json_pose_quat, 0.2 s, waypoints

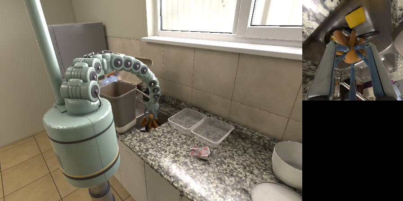R 572 195 18, 7 33 -94, -1 94 33, 16, tips 0 -11 190, 9 -3 191, 7 9 191, -11 15 189, -16 -5 189. Camera -193 -750 790, 57 69 -45, 75 -66 -5
{"arm": {"position": [0.572, 0.195, 0.018], "rotation": [0.036, 0.000, 0.985, 0.169], "gripper": 0.016, "thumb": [0.000, -0.011, 0.190], "index": [0.009, -0.003, 0.191], "middle": [0.007, 0.009, 0.191], "ring": [-0.011, 0.015, 0.189], "little": [-0.016, -0.005, 0.189]}}

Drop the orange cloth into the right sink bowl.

{"arm": {"position": [0.571, 0.195, 0.018], "gripper": 0.039, "thumb": [0.000, 0.020, 0.174], "index": [-0.034, 0.011, 0.163], "middle": [-0.020, -0.028, 0.163], "ring": [0.013, -0.017, 0.168], "little": [0.020, 0.007, 0.169]}}
